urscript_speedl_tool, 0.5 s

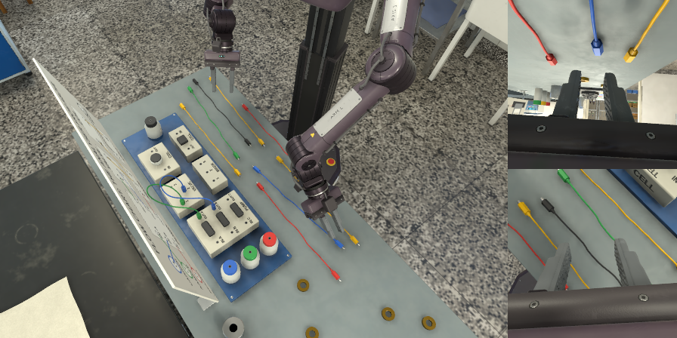R -95 896 866, -2 84 -55, -100 0 5, 46. L 244 988 401, 43 63 -64, 83 0 56, 23. Base. Camera 1046, 1 85 52, 100 -1 0

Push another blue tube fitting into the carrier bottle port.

speedl(in_tool([-0.001, 0.001, 0.000, 0.00, 0.00, 0.00]), a=5) # right
rq_move(149) # right
speedl(in_tool([0.033, 0.004, 0.075, -0.22, -0.01, -0.19]), a=5) # left
rq_move(201) # left
set_base([0.000, 0.000, 0.000])
